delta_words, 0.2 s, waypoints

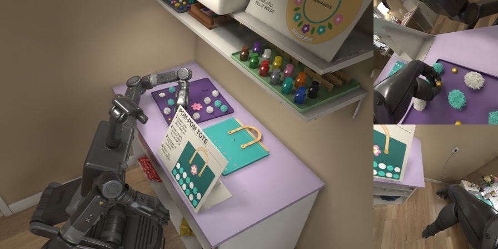R -157 1016 621, 0 100 0, 100 0 -6, 96, tips 15 -12 123, 21 106 124, 4 106 125, -13 107 122, -28 104 102. L -69 1210 1403, 1 100 0, 18 0 98, 5, tips 14 -37 123, 25 -60 126, 5 -53 123, -10 -42 57, -21 -41 51. Base. Camera 2060, -2 68 73, 100 3 0

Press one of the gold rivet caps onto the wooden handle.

R right 0 L right 33 up 22 near 17 ccw 6 close 5t504481492i496515494m500505497r499499499l500500499 B500500500
